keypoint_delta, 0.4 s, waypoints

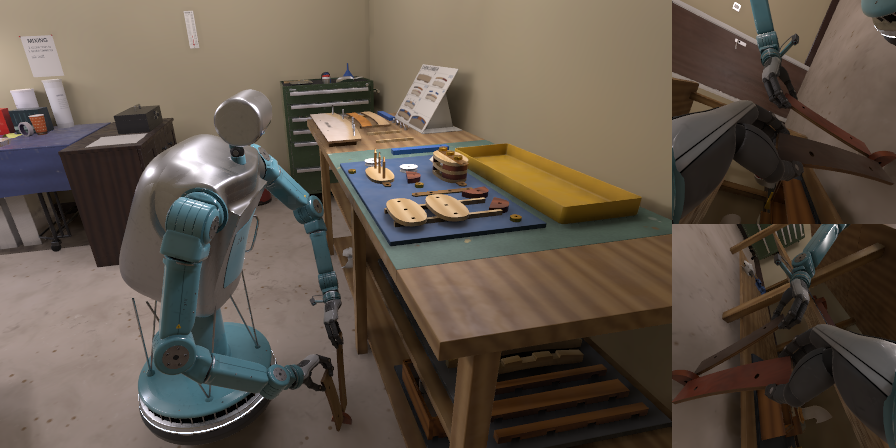R -78 949 939, 53 83 16, 34 -38 86, 38, tips 16 21 124, 21 80 125, 4 67 124. L -33 946 1107, 33 85 -41, 16 38 91, 37, tips 15 -19 124, 21 -78 125, 5 -64 122. Base. Camera 1266, -2 41 91, 100 5 0

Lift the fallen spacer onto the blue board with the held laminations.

R500457498506493518496503491t506530491i499473493m500498499 L500457502497493482502502509t506472493i499527493m500501500
